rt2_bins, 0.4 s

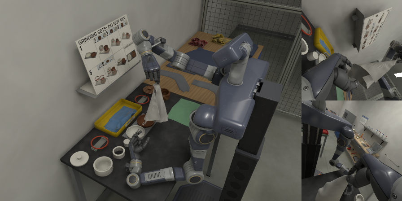R 379 72 462, -25 5 -97, -69 69 22, 0, tips 15 31 124, 18 46 124, 7 44 67, -10 42 60, -21 41 54. L 394 187 175, -24 -85 47, -96 28 0, 31, tips 15 -15 124, 15 -78 125, 6 -44 75, -10 -40 66, -21 -39 60. Base. Camera -92 982 1170, 38 -68 -63, -87 -49 1

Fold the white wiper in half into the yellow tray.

0 128 128 128 128 128 128 255 128 128 128 128 128 128 128 128 128 128 128 128 128 128 128 128 113 134 126 128 103 197 128 125 128 128 132 128 129 128 127 128 128 127 128 128 127 128 128 128
